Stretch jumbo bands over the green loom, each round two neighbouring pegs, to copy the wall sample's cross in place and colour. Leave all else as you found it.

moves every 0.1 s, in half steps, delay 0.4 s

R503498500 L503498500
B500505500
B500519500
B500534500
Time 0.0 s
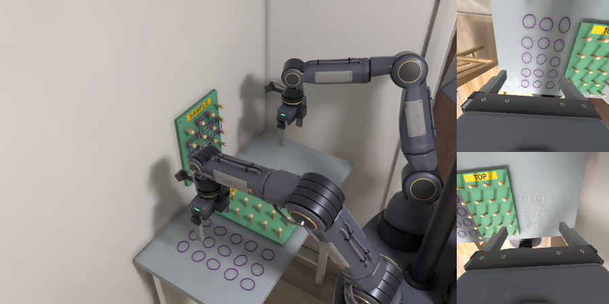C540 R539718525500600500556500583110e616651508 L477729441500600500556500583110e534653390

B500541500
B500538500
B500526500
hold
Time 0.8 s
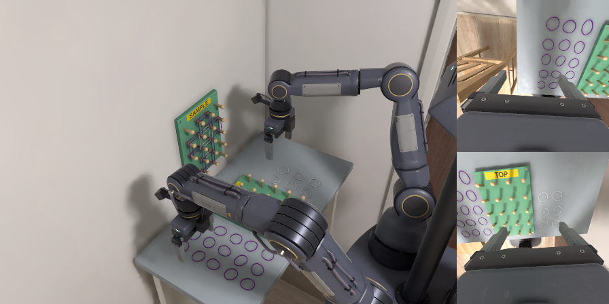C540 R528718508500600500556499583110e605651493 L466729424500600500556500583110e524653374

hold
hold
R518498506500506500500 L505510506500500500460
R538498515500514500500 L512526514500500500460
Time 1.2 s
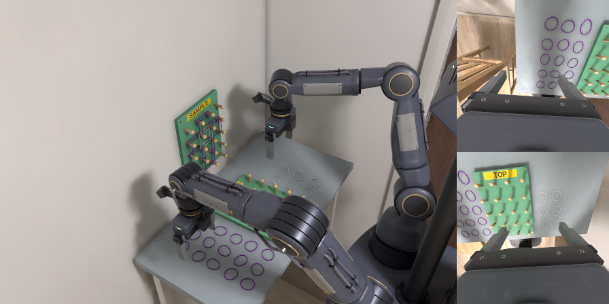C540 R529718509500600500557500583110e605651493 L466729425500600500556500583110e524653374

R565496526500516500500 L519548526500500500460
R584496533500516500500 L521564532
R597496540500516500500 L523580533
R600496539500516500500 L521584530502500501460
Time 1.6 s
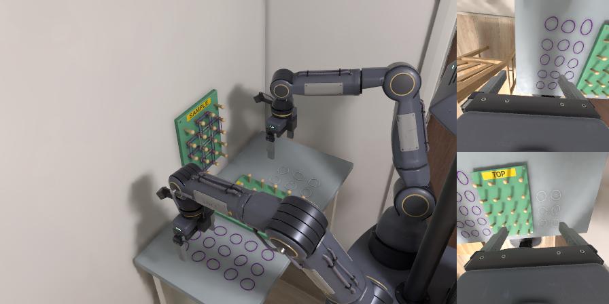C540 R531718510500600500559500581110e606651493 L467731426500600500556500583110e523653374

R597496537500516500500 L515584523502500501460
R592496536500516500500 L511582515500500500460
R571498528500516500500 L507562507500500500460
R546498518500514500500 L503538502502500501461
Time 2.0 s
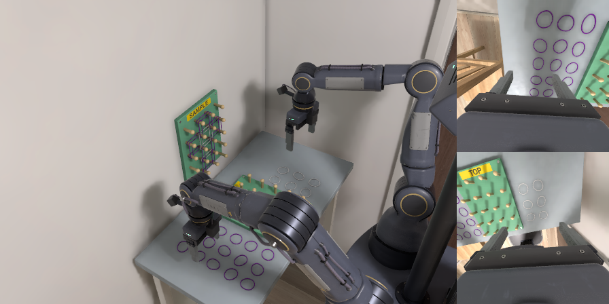C540 R549717518500600500568500573110e620649491 L471746433500600500556500583076e520655379

R524498507501508498500 L501516498
L501504498500500500500
L501500498
R500498500500500500500
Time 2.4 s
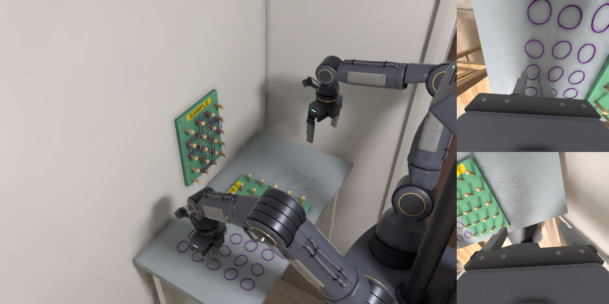C540 R566717525499600500577501564110e633648486 L473761436500600500556500583018e515659385

hold
hold
hold
R502498497 L502496497
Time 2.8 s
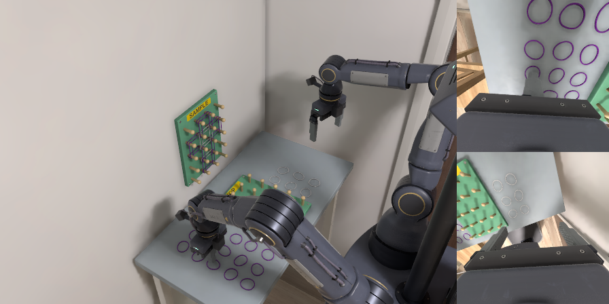C540 R568717525500600500578500562110e635648485 L473763436500600500556500583000e514660386

hold
hold
hold
L504512498
L505522496
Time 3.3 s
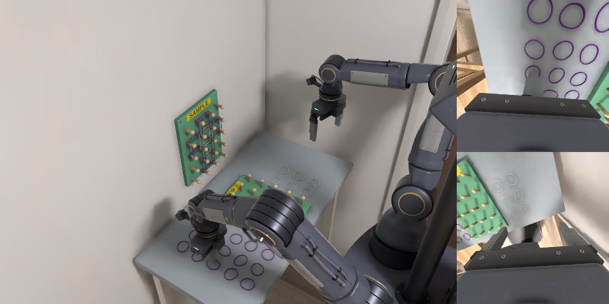C540 R568717526500600500578500562110e635648485 L473762436500600500556500583000e514660386

L503524495
L501518498
L501512498
L501506498500500500532
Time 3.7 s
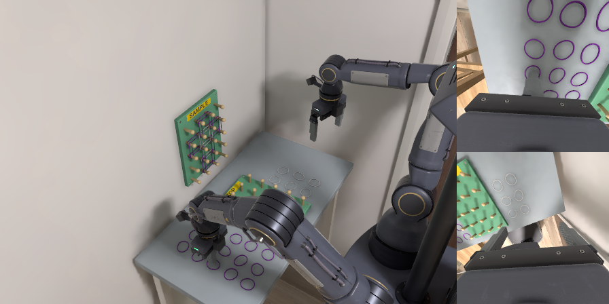C540 R568717525500600500578500562110e635648485 L474764436500600500556500583000e514660386

L501502498
hold
hold
hold
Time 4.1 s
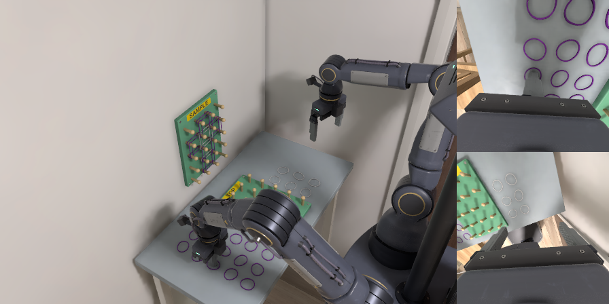C540 R568717525500600500578500562110e635648485 L474768435500600500556500583000e513661387

R501498498
L500500497
L500484497
L501464498
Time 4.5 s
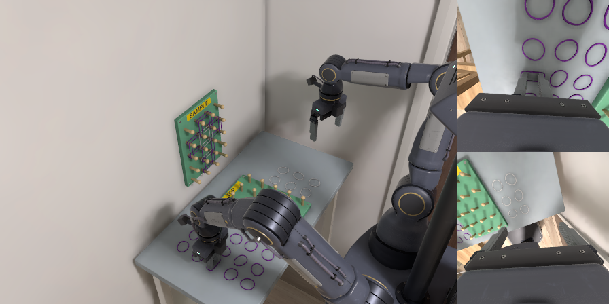C540 R568717526500600500578500562110e635648485 L474768436500600500557500582029e513661387

L513436506
L527420514502500501540
L551428529500500500540
L573452539500500500540
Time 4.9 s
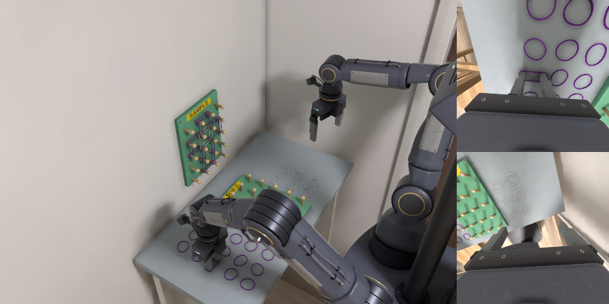C540 R568717526500600500578500562110e635648485 L474766435500600500556500583031e513661387

L586476549500500500540
L591490552500500500537
L589498554
L591498552
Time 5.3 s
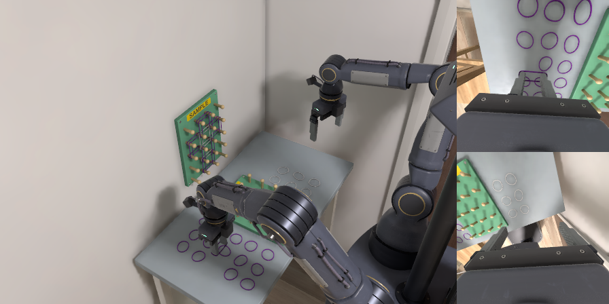C540 R568717525500600500578500562110e635648485 L481751440500600500556500583033e520656383

L589500551
L591500552
L591500552
L591498552
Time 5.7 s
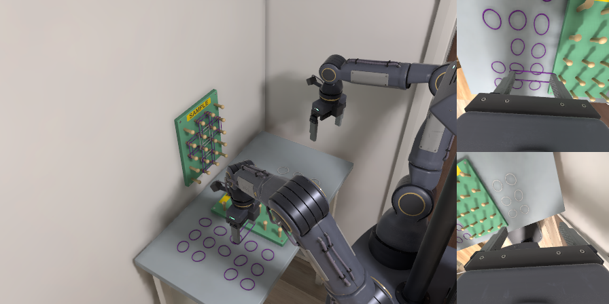C540 R568717526500600500578500562110e635648485 L500749452500600500556500583074e526653387

L589500551
L582502546
L562510534
L538516519
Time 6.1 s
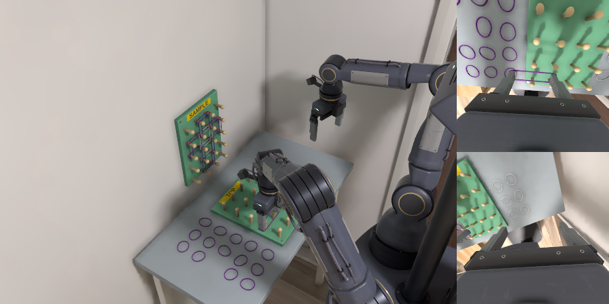C540 R568717526500600500578500562110e635648485 L520749463500600500556500583074e530652395

L514512508
hold
hold
hold
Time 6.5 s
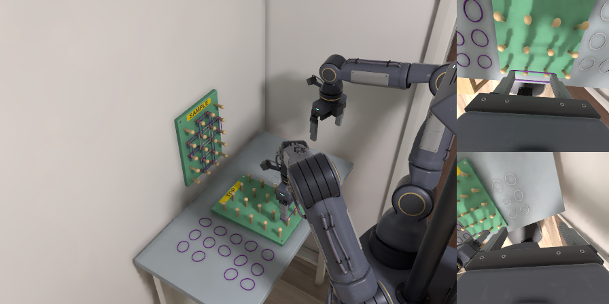C540 R568717526500600500578500562110e635648485 L535751472500600500556500583074e535653404

L501498498
L501500498
L501508498
L500520497
L500534497
L500542497
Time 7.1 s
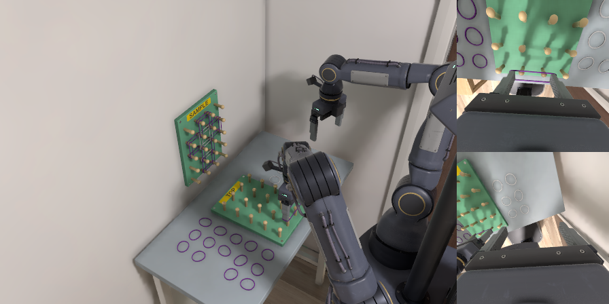C540 R568717526500600500578500562110e635648485 L536752473500600500556500583074e536653406

L501540498
L505530496
L515518489
L524504480
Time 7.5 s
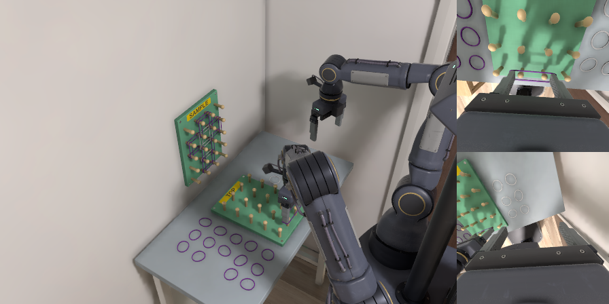C540 R568717526500600500578500562110e635648485 L536756473500600500556500583074e535654408

L523498482
L520498485
L515498489498500499490
L511498491498500499490
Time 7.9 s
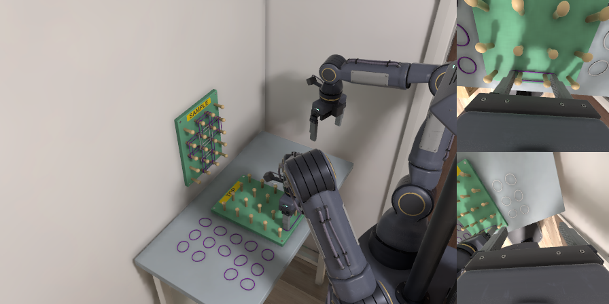C540 R568717526500600500578500562110e635648485 L537763472500600500556500583074e535656411

L507498493498500499490
L506498495498500499490
L506500495498500496490
L507500493498500496490
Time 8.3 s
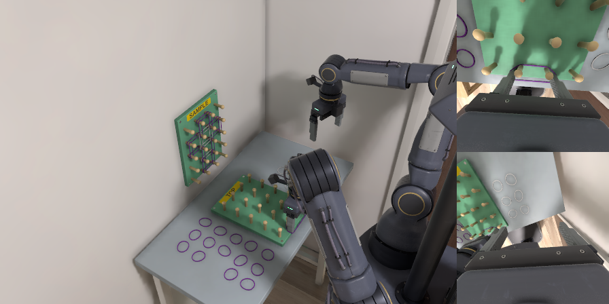C540 R568717526500600500578500562110e635648485 L540763470499600501556500583075e537654409

L507498493498500499490
L506498495498500499490
L506500495498500499490
L506500495498500499490
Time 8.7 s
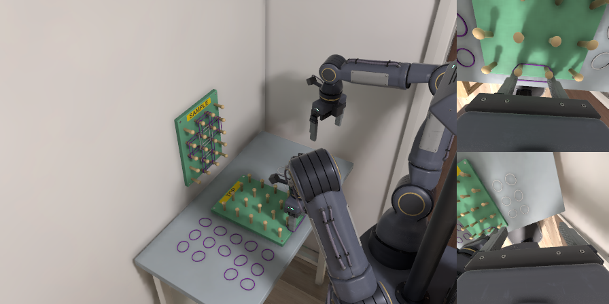C540 R568717526500600500578500562110e635648485 L540763470499600501556500583059e537654409

L505498496498500499490
L503498495500500497490
L505500493500500497490
L506500495498500499490
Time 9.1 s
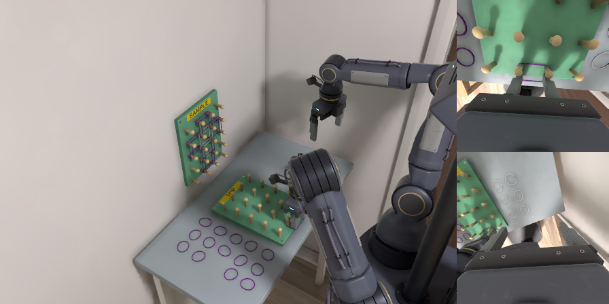C540 R568717526500600500578500562110e635648485 L541763470499600501556500583042e537654409

L505498496498500499490
hold
L503498495498500499497
hold
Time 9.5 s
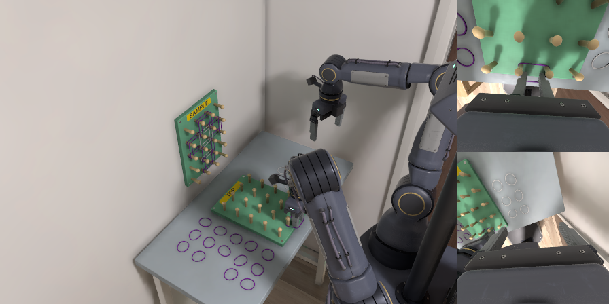C540 R568717526500600500578500562110e635648485 L541763470500600501556500583022e537654409

L503498500500500500503
L496498502e487506501
L488494506e484508501
L483492510500500497500e488506504
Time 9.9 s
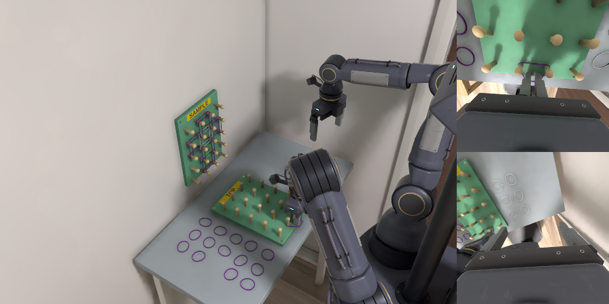C540 R568717526500600500578500562110e635648485 L541763470499600500556500583008e537654409

L481490513e491506506
L472490519e488508506
L469488520
L483460510
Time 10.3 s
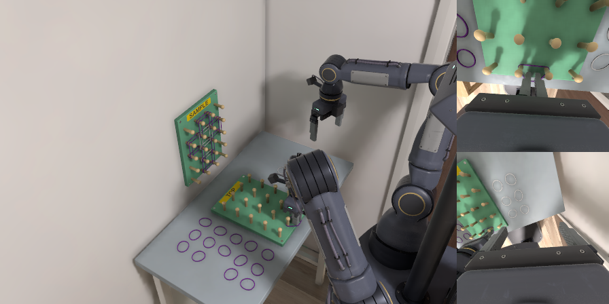C540 R568717526500600500578500562110e635648485 L539763471499600500556500583011e535655409

L492436504
L497452500
L500482500
hold
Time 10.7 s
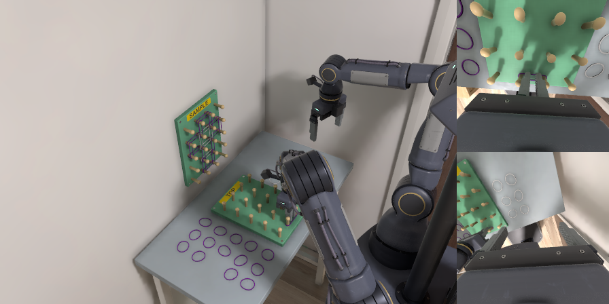C540 R568717526500600500578500562110e635648485 L534760474500600500556500583011e533656409

hold
hold
hold
L492490484500500500489
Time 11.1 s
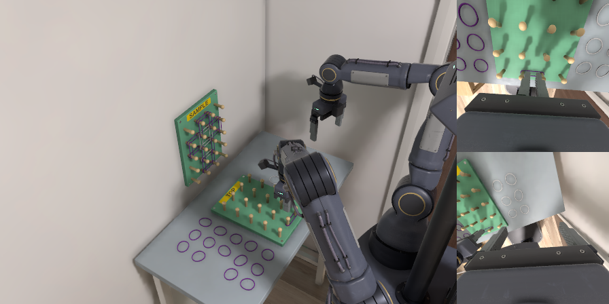C540 R568717526500600500578500562110e635648485 L533752475500600500556500583011e534654407

L483484466
L465486438
L453494418
L447502406
L447510406
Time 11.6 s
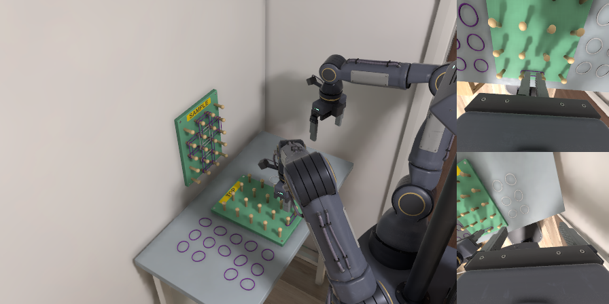C540 R568717526500600500578500562110e635648485 L533751474500600500556500583011e534654406

L451530414
L458548428
L475552455
L490544480
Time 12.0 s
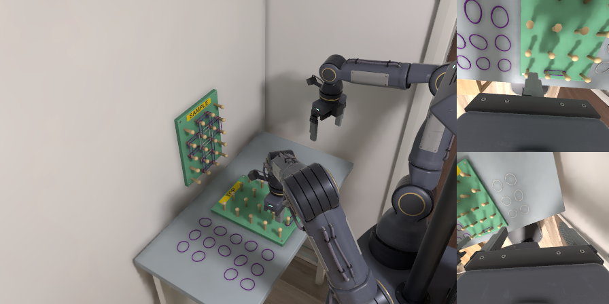C540 R568717526500600500578500562110e635648485 L522751456500600500556500583000e532650388

L499524494
L501508498
hold
hold
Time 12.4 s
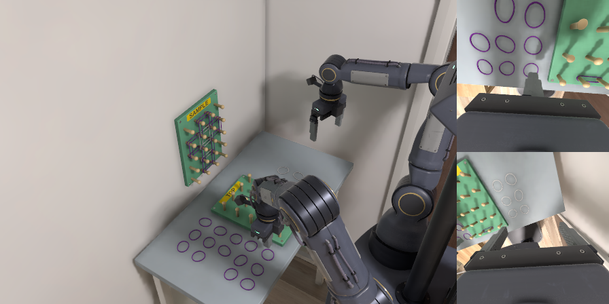C540 R568717526500600500578500562110e635648485 L515759444501600500556500583000e530651385

L504510498
L505522496
L504526498
L501520498
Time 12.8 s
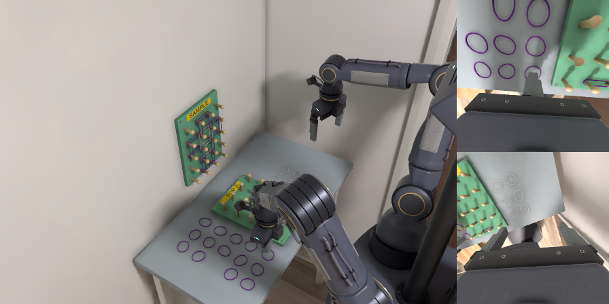C540 R568717526500600500578500562110e635648485 L514762443500600500556500583000e528651387

L501512498
L501506498502500501532
hold
hold
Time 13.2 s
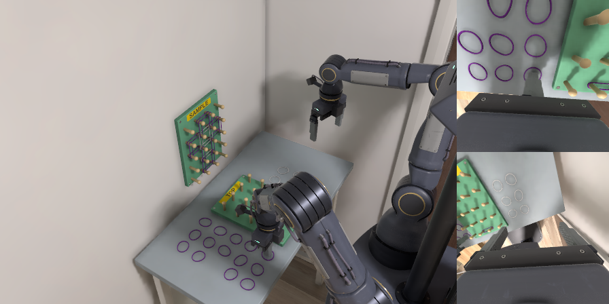C540 R568717526500600500578500562110e635648485 L515767443500600500556500583000e527652389

hold
hold
hold
hold
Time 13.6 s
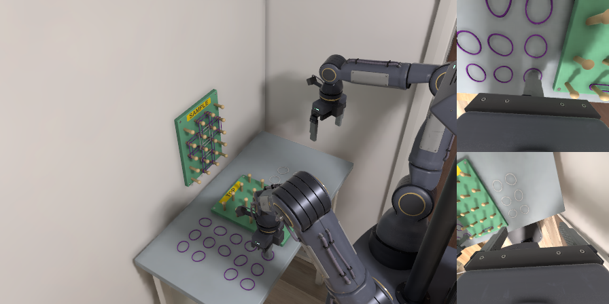C540 R568717526500600500578500562110e635648485 L515768443500600500556500583000e527652390

hold
L499500494
L500488493
L500468497
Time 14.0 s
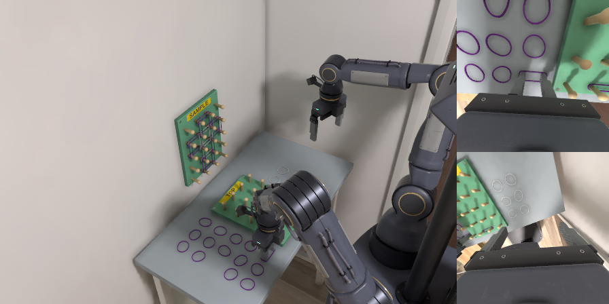C540 R568717526500600500578500562110e635648485 L515768444500600501556500583031e527653390

L500440507
L496424519500500500540
L489430546500500500540
L485448570500500500540
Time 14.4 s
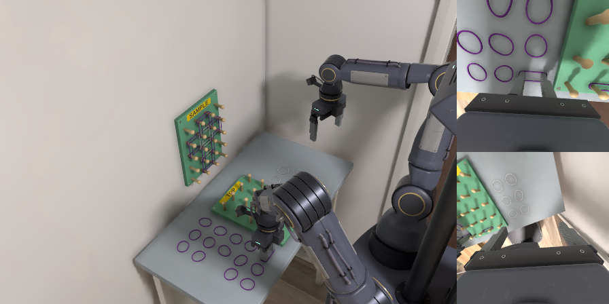C540 R568717526500600500578500562110e635648485 L515766443500600500556500583031e527652389

L482470588500500500540
L479488591500500500540
L480498594500500500527
L483504586
